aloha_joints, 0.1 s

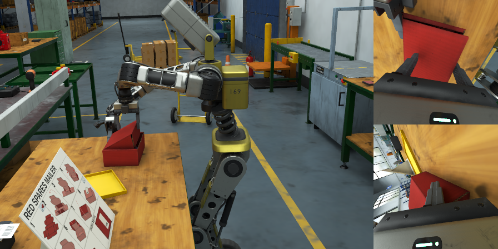R joints 76 25 -116 50 -7 58 -21, 536 -64 849, -6 86 -50, 4 -50 -87, 0. L joints 102 3 -112 83 107 -71 166, 430 -39 935, -1 0 -100, -100 -3 1, 83. Torso joints 424. Base. Camera 35 1721 1514, 6 -95 -31, -100 -5 -3
[1.786, 0.052, -1.962, 1.448, 1.860, -1.237, 2.900, 0.76, 1.329, 0.433, -2.017, 0.878, -0.118, 1.007, -0.372, 0.00, 0.424, 0.000, 0.000, 0.000]

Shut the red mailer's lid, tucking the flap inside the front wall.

[1.767, 0.050, -1.978, 1.449, 1.830, -1.210, 2.912, 0.74, 1.328, 0.433, -2.017, 0.879, -0.118, 1.011, -0.373, 0.00, 0.424, 0.000, 0.000, 0.000]
